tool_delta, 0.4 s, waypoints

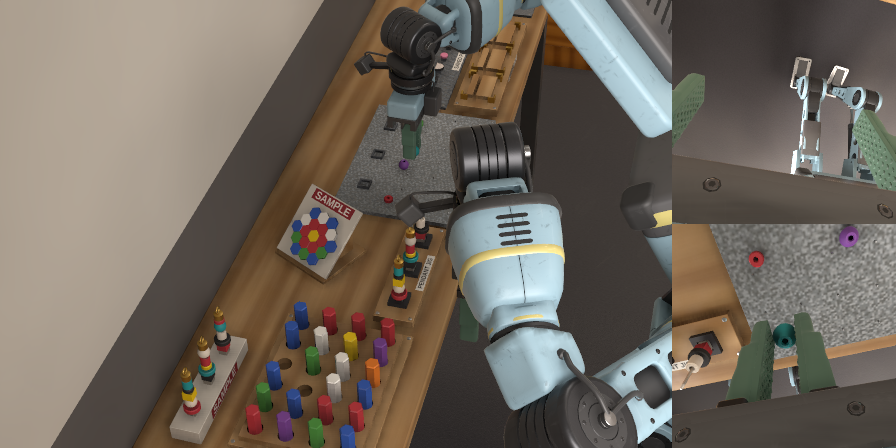R 67 1106 1445, 0 100 0, 33 0 94, 17. L 124 947 944, 0 100 0, 30 0 95, 110. Base. Camera 2040, -3 66 75, 100 5 0

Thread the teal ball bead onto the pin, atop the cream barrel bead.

R467415479500500496495 L500500500 B500500500
